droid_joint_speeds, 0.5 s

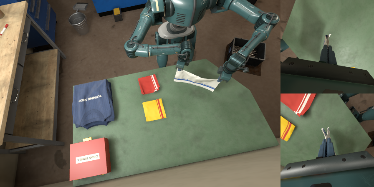R joints 85 38 -84 116 87 -94 21, 389 -113 988, 0 1 -100, -83 55 0, 2. L joints 93 26 -94 82 93 -87 -67, 523 109 990, 1 0 -100, 84 -54 0, 2. Torso joints 422. Base. Camera 875 -401 1843, -39 -1 -92, 17 98 -8

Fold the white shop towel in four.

[0.01, -0.03, 0.01, -0.38, -0.03, 0.02, -1.07, 1.00, 0.01, 0.20, 0.00, 0.32, -0.03, 0.00, 0.83, 1.00, 0.003, 0.000, 0.000, 0.000]
